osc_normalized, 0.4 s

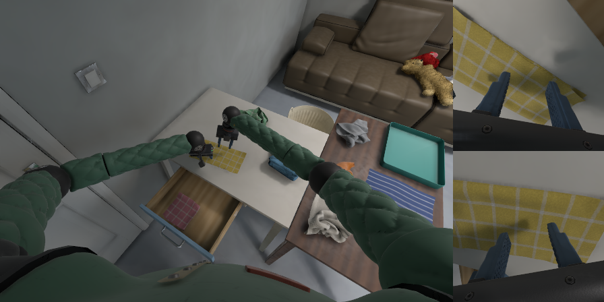R 805 86 824, -12 15 -98, 1 -99 -15, 50. L 720 177 823, 27 -12 -96, -4 99 -13, 48. Base. Head 6 53. Camera 140 11 1688, 59 6 -81, 10 -100 0

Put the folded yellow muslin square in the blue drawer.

[0.082, 0.075, -0.015, -0.102, 0.091, -0.256, 0.10, 0.007, -0.098, -0.013, 0.115, 0.033, -0.269, 0.07, 0.000, 0.000, 0.000, 0.000, 0.000]
